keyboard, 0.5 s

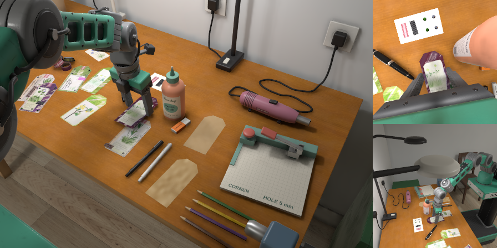R -156 698 758, 7 99 10, 83 0 -55, 69. Camera 1467, -1 72 70, 100 2 0

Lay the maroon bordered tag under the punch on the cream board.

> a17 r66 s48 x3
